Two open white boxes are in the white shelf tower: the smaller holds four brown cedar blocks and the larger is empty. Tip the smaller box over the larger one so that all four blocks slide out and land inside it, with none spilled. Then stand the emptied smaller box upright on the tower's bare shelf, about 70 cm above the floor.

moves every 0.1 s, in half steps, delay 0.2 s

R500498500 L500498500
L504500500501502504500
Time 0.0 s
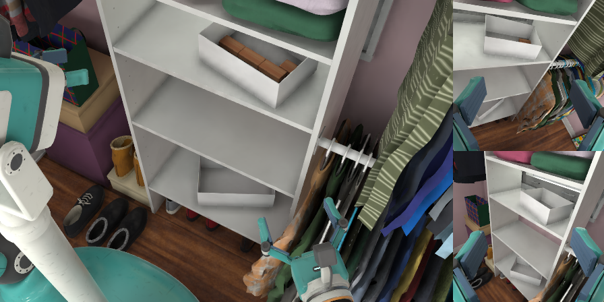C556 R528668334477507597596484524096e477633274 L433658402582529549557471423096e358646307

L510504503505506509500
L519510505513512517500
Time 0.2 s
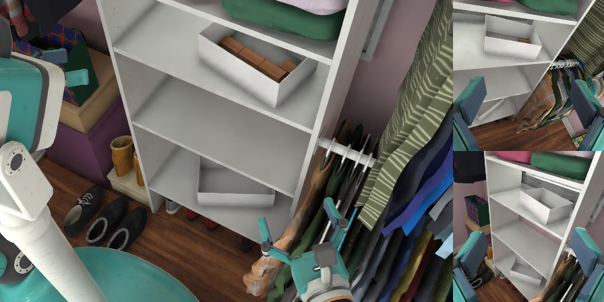C556 R528668334477507597596484524096e477633274 L433658402582530549557471423096e358646308

L530518510518518525500
L543528511526526535500
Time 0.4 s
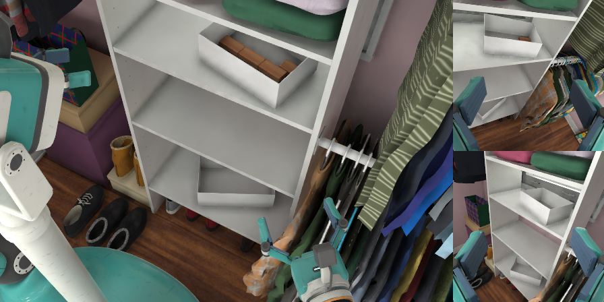C556 R528668334477507597596484524096e477633274 L436660403582533546554481418096e357645310

L553534514536534544500
L557536514541538546500
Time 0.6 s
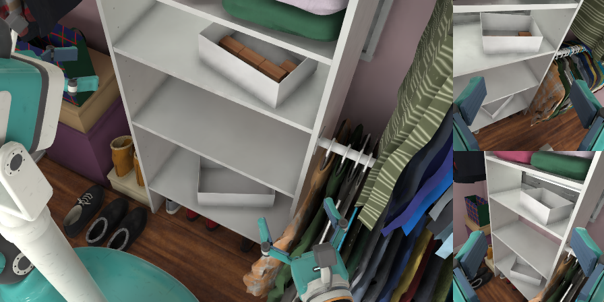C556 R528668334477507597596484524096e477633274 L439662404582538543549492413096e357644317

L560534516544538547495
L561534515545538545500
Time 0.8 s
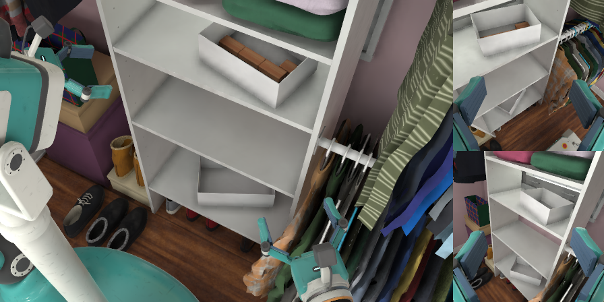C556 R528668334477507597596484524096e477633274 L446666406580547538535514408096e358642325

L561532515547540544491
L561530513546540542500
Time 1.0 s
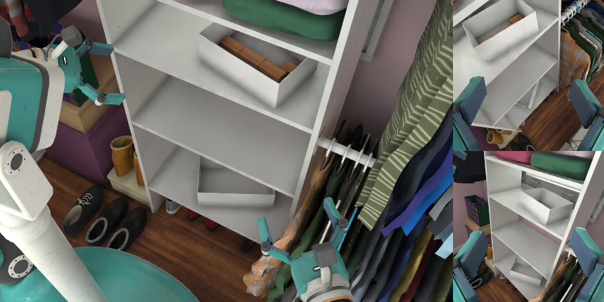C556 R528668334477507597596484524096e477633274 L454671408576556534513539409089e360640333

L561530513548542541496
L563528512547542540500
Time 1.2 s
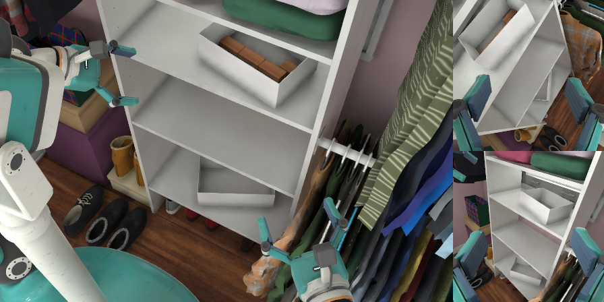C556 R528668334477507597596485524096e477633274 L461675409571562533492555417086e365638340

L563528514547542540495
L563526514549542539500
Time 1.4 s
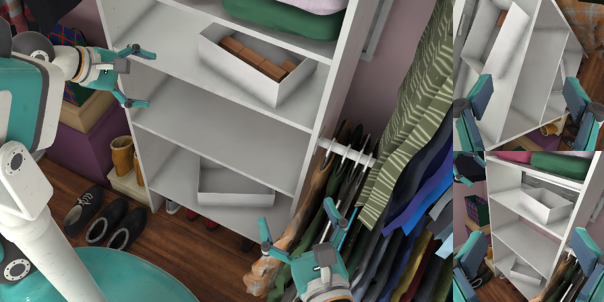C556 R528668334477507597596484524096e477633274 L466677410568565533475563427083e370637346

L565526513550542536495
L566524511550542534500
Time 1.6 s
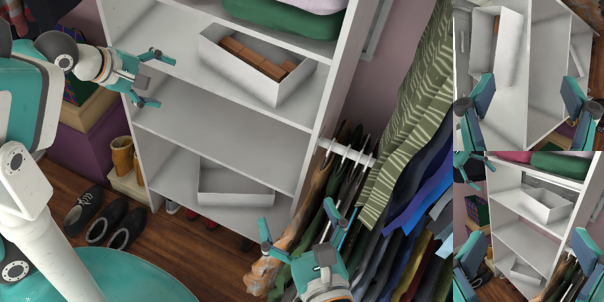C556 R528668334477507597596485524096e477633274 L473681412563569535455570445078e376636351

L567524513550542536494
L570524514550542536500
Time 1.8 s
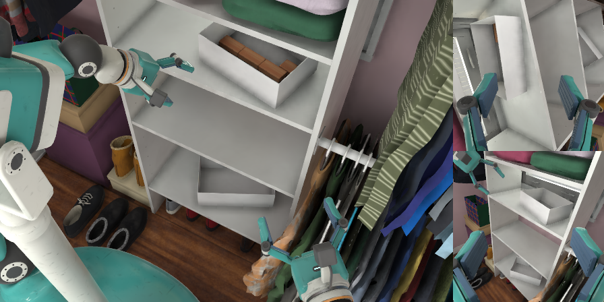C556 R528668334477507597596485524096e477633274 L480683413560570538438571467073e383635355

L572524513550542536494
L574522514550542536500
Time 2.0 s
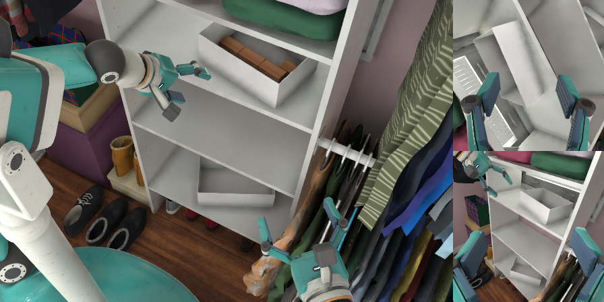C556 R528668334477507597596485524096e477633274 L490687415556571543423563497066e391635359

L575522516550542534492
L580524518550542534500
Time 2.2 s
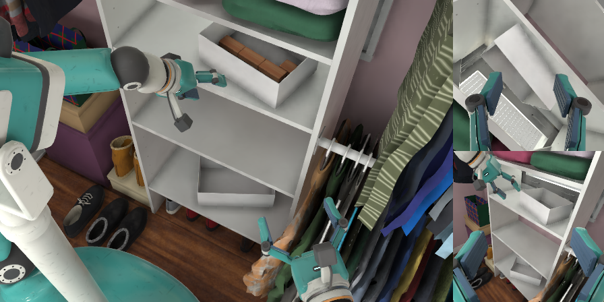C556 R528668334477507597596485524096e477633274 L496689417554570547417554515062e399636362

L586524523550542536493
L591524529550540534500
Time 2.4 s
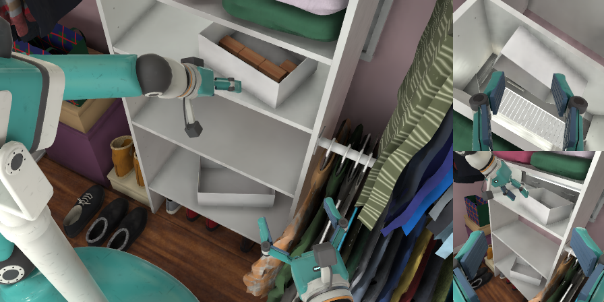C556 R528668334477507597596484524096e477633274 L504692419552568551415538537055e408637364

L594526537546536530500
L582522541534526521500
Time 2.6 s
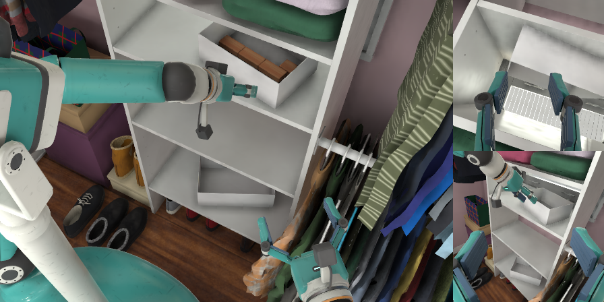C556 R528668334477507597596485524096e477633274 L514695422551565555418518555050e418640366

L561516541517514511500
L537508535507504502500
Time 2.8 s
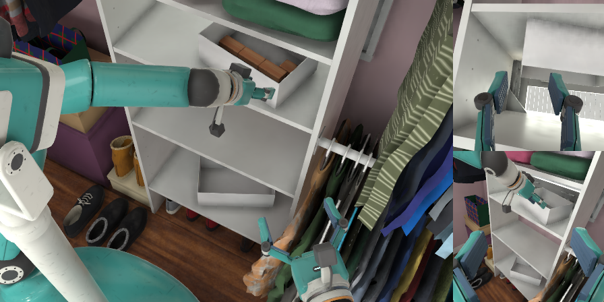C556 R528668334477507597596485524096e477633274 L525698427552562559425500566050e427645369

L519502527
L508498514499498498500
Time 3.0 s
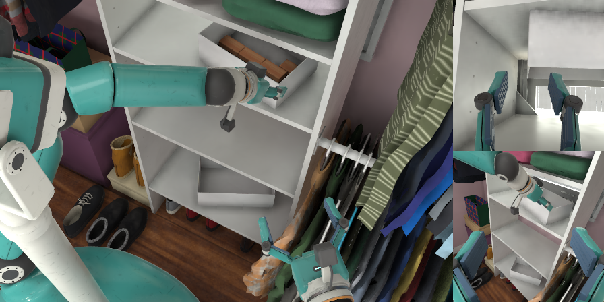C556 R528668334477507597596485524096e477633274 L528699430552562559425499567050e432648371

L502496506
hold
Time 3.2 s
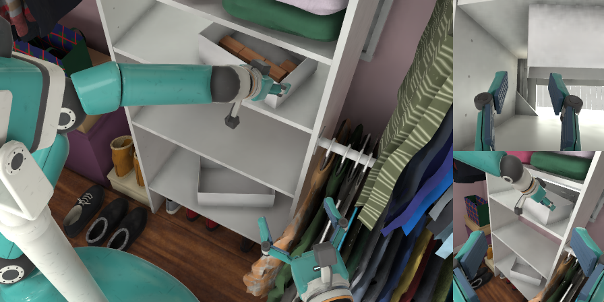C556 R528668334477507597596485524096e477633274 L529700432552562559425499566050e433649372

hold
hold
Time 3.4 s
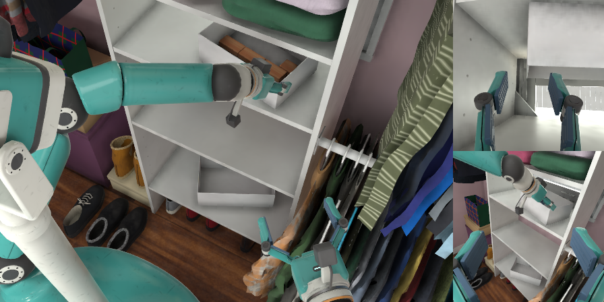C556 R528668334477507597596485524096e477633274 L529699432552562559425500566050e433649372

hold
hold
L499494498
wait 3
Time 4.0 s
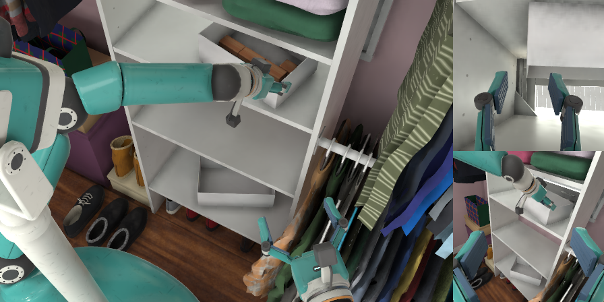C556 R528668334477507597596485524096e477633274 L529699432552562559425500566050e433649372

L504502505
L511506513500500500495
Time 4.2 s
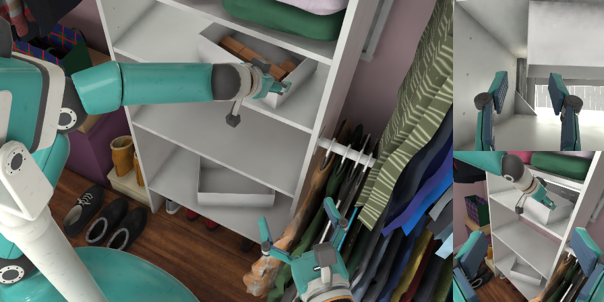C556 R528668334477507597596485524096e477633274 L529699432552562559425500566050e433649372

L520514524
L530518533500500500488
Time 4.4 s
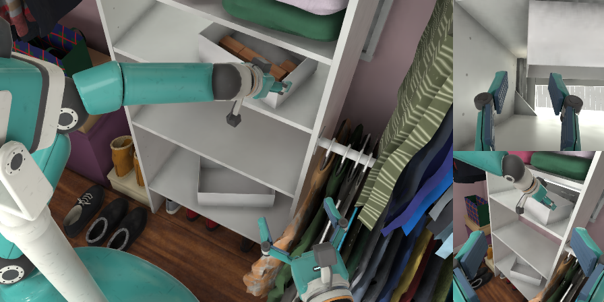C556 R528668334477507597596484524096e477633274 L531700434552562559425500566050e435650373

L534526538
L534528538499500498487
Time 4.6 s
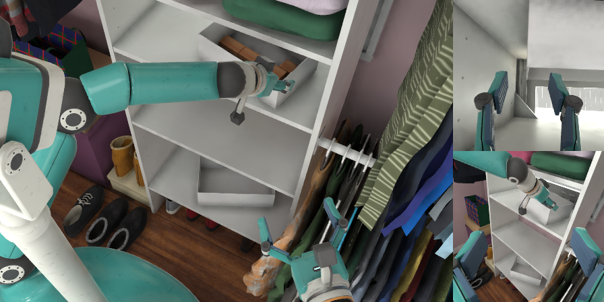C556 R528668334477507597596485524096e477633274 L535703437552562559425500566039e438653374

L531528535
L527526532502500499493
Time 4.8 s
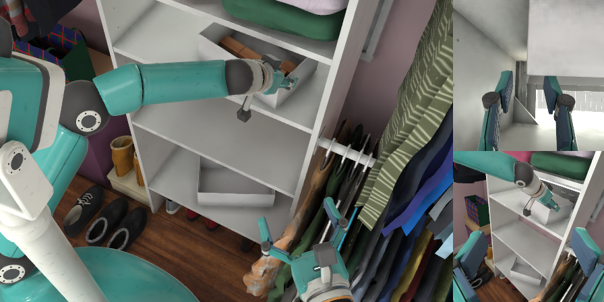C556 R528668334477507597596485524096e477633274 L538706442552562559425500566031e442658377

L523524526
L519520521500500500474
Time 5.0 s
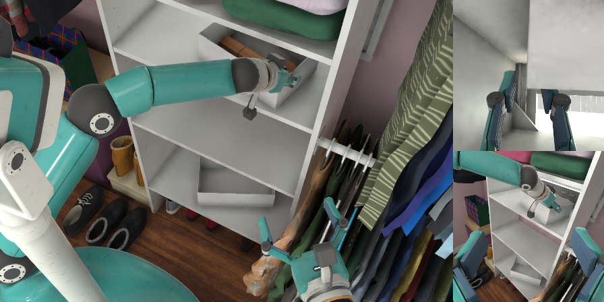C556 R528668334477507597596485524096e477633274 L540709444552562559425500566026e446663379

L511512513
L505504507
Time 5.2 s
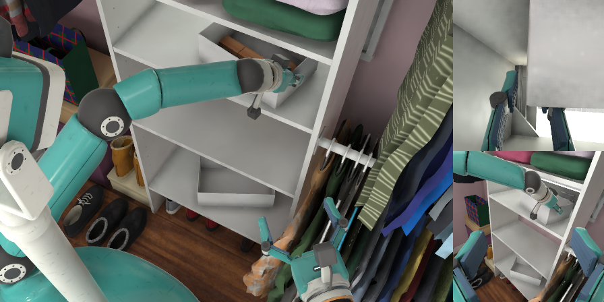C556 R528668334477507597596485524096e477633274 L543711447552562559425500566021e449666380

hold
L500498500
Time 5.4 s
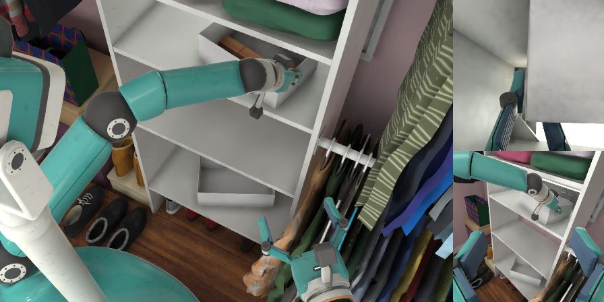C556 R528668334477507597596485524096e477633274 L543712447552562559425500566003e450668380

hold
hold
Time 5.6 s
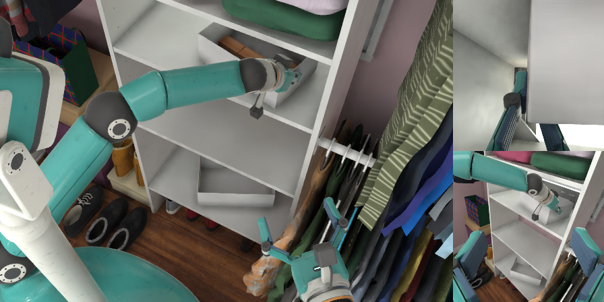C556 R528668334477507597596485524096e477633274 L543712448552562559425500566002e450668380

L500492500
L499488498
L495480491
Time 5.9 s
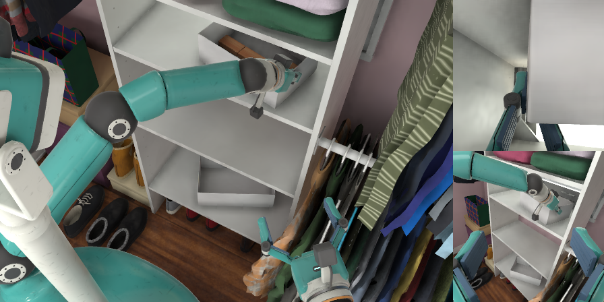C556 R528668334477507597596485524096e477633274 L543712448552562559425500566002e450668380

L492478484
L492480484
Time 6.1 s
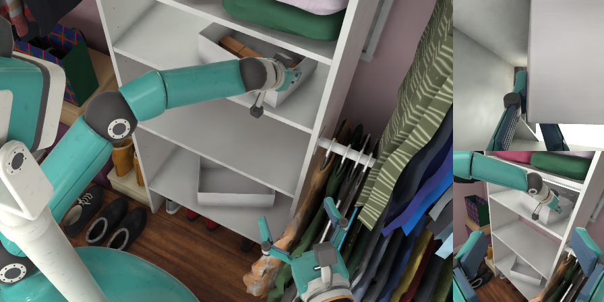C556 R528668334477507597596485524096e477633274 L543711447552562559425501566002e449667380

L493486488
hold
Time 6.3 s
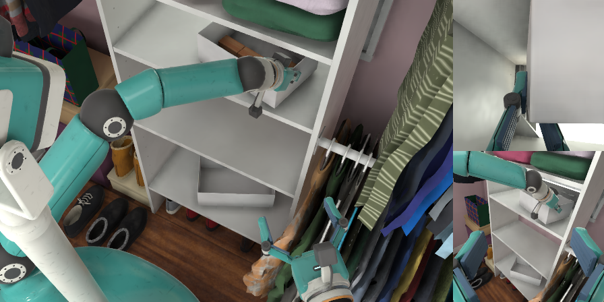C556 R528668334477507597596485524096e477633274 L542709445552562559425501566002e448665379

L499492498503500501500
hold
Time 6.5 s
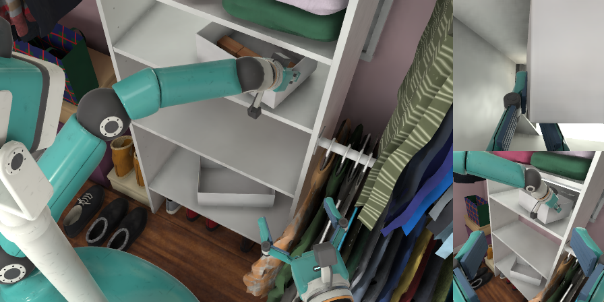C556 R528668334477507597596485524096e477633274 L542708445552562559425501566002e447664379

hold
L496496491503500501500
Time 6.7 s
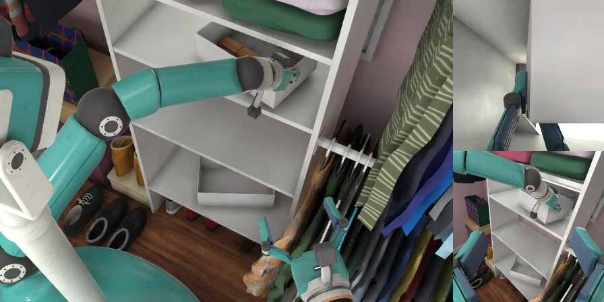C556 R528668334477507597596485524096e477633274 L542708445552562559425501566002e447664379

L491496482
L483492468
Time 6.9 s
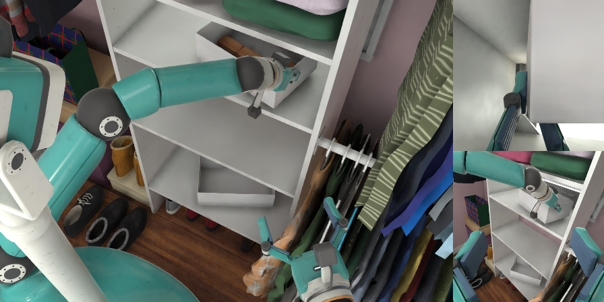C556 R528668334477507597596485524096e477633274 L541708444552562559425501566002e447663379

L471488453503498503500
L448476438500490506500
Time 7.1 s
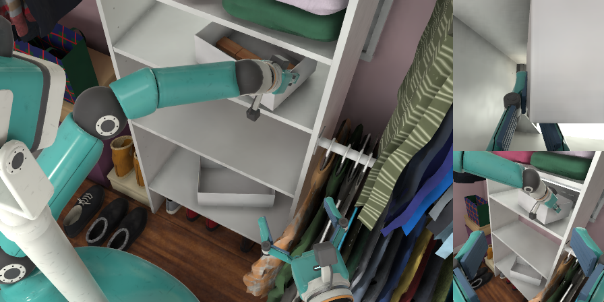C556 R528668334477507597596485524096e477633274 L539708440552562559425500566002e445660377

L428462431499480509500
L415452430495470508500
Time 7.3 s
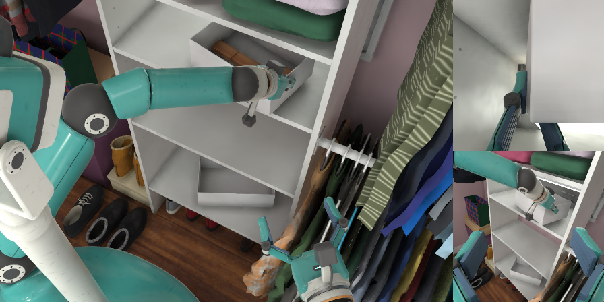C556 R528668334477507597596485524096e477633274 L533705433548563561421499562002e441655374

L408452435488462502500
L408460445481456495500
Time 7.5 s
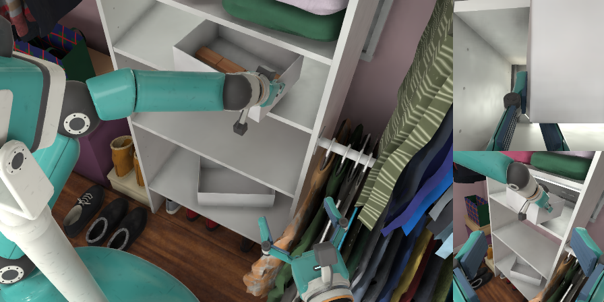C556 R528668334477507597596485524096e477633274 L524700426539565565415499552002e435648369

L414474454476456488500
L428492463470458484500
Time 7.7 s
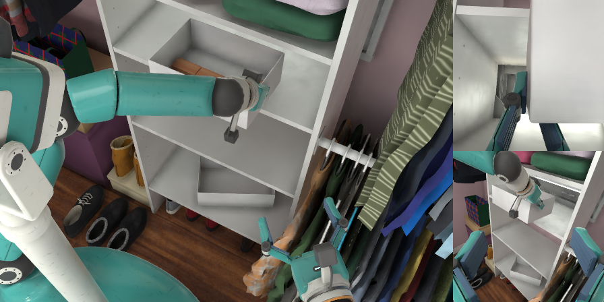C556 R528668334477507597596485524096e477633274 L517697421532568565409504541002e429644365

L440506472467460481500
L450520481464462480500
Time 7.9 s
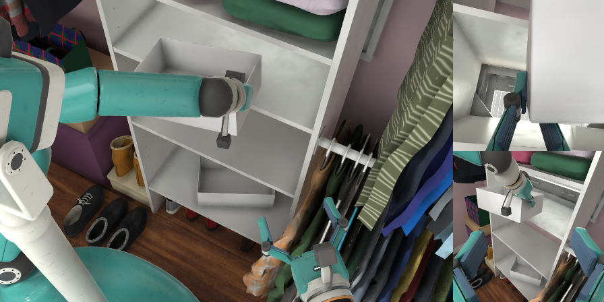C556 R528668334477507597596485524096e477633274 L509696417527573562404514525002e424641363

L456530487462462480500
L463538493462462480500
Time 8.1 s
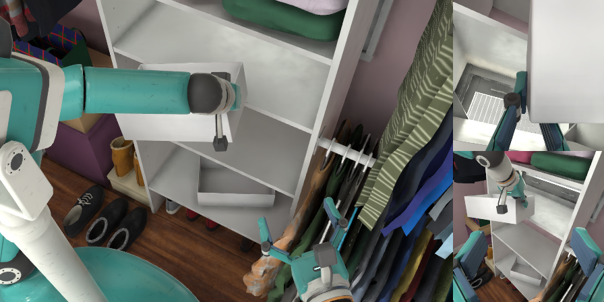C556 R528668334477507597596485524096e477633274 L503699415526579556404525509002e420640363

L467544498464464480500
L468550501465464481500
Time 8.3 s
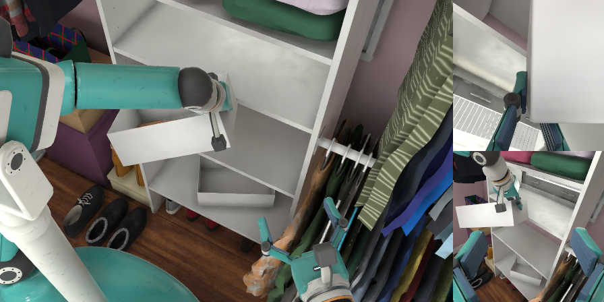C556 R528668334477507597596485524096e477633274 L498704414525585546407535486002e417639365

L471552503465462481500
L474556504465460481500
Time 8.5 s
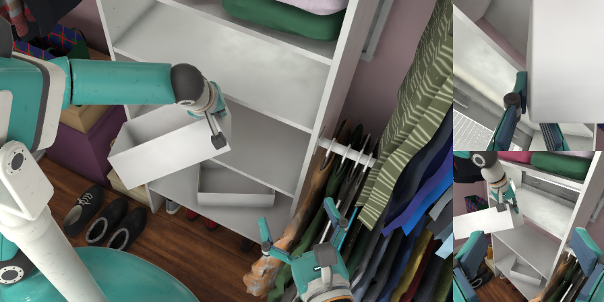C556 R528668334477507597596485524096e477633274 L495710414526589537413539469002e415640367

L474558506466460483500
L473560508466460483500
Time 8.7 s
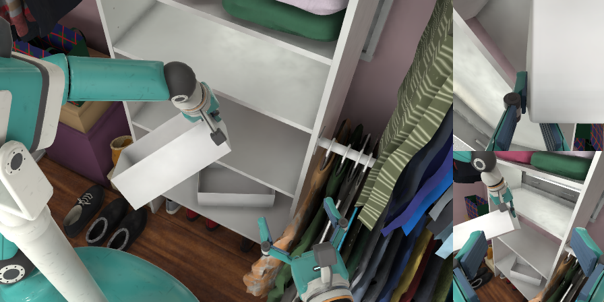C556 R528668334477507597596485524096e477633274 L493715415528591532420540455002e414640369

L473562508466458483500
L471564509466458485500
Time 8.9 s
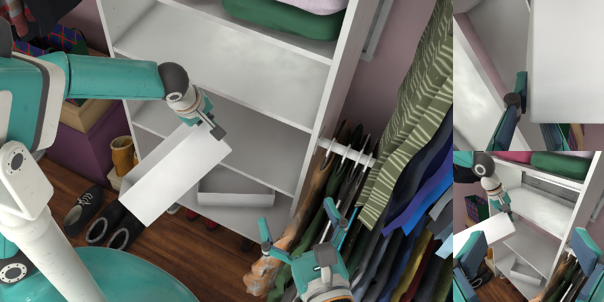C556 R528668334477507597596485524096e477633274 L490722416530592524431539439002e412642372

L471566509467458487500
L471568509469456486500
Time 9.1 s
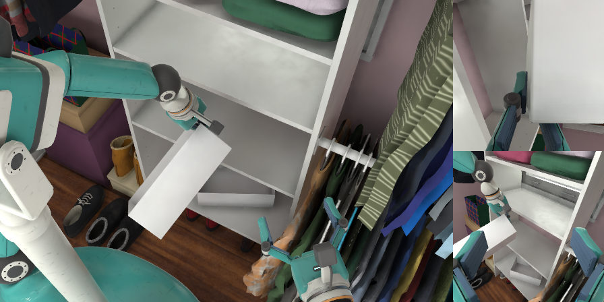C556 R528668334477507597596485524096e477633274 L487729417533593517445534424002e411643376

L471568509469454486500
L471568507470454488500
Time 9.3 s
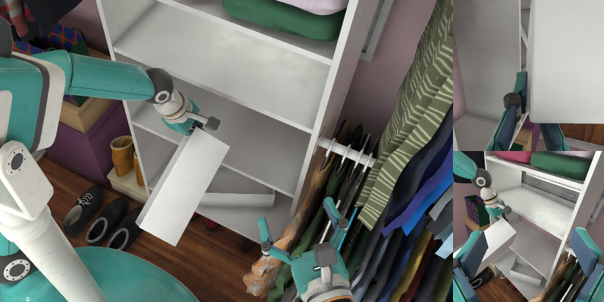C556 R528668334477507597596485524096e477633274 L484739418537592512465525410002e411645379

L468570506472452489500
L467572504474452489500
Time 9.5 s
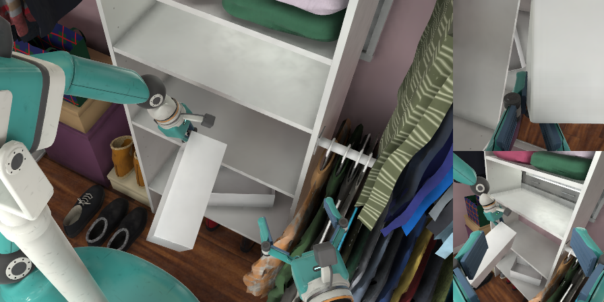C556 R528668334477507597596485524096e477633274 L481745419539592509478519404002e410648383

L465570505475450490500
L464570505476450492500
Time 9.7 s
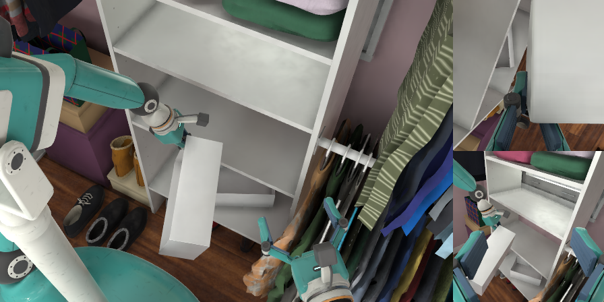C556 R528668334477507597596485524096e477633274 L478753420541591508497510401002e409651387

L463570504477448492500
L461570504482448492500
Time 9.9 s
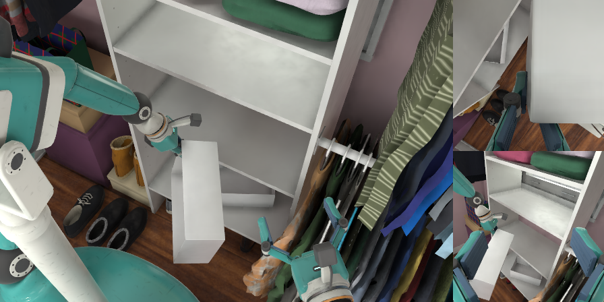C556 R528668334477507597596485524096e477633274 L473763421543590509521499402002e409654391

L460568502483448496500
L460564501486448497500
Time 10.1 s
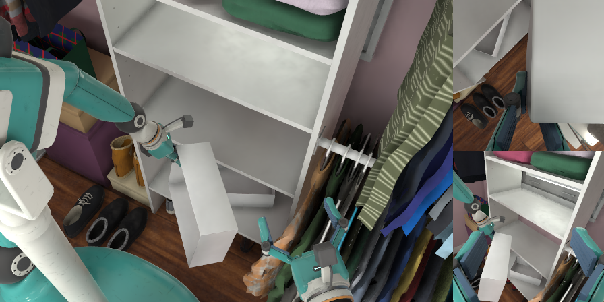C556 R528668334477507597596485524096e477633274 L469771421544589512540493409002e408658395

L460562501489446500500
L455560500493446503500
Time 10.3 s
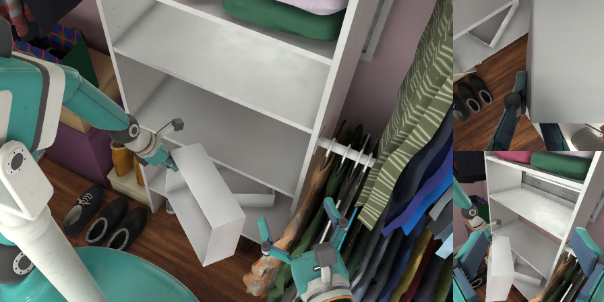C556 R528668334477507597596485524096e477633274 L465777422543589516554489416002e408662399

L451558502493444503500
L445556502495444504500
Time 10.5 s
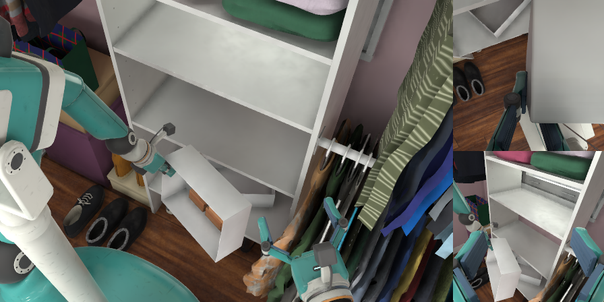C556 R528668334477507597596485524096e477633274 L460784422537590522570488429002e409666402

L442554501500444504500
L442552499502446506500
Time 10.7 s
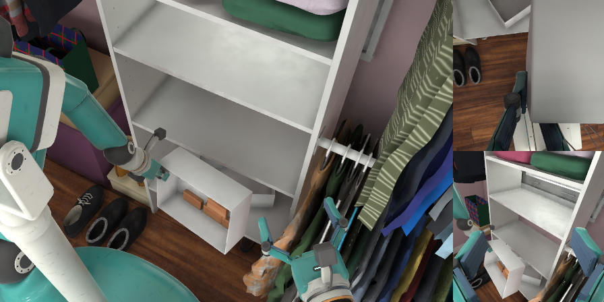C556 R528668334477507597596485524096e477633274 L455791422530591528584489446002e410671405

L442548499505448507500
L445538497507454508500
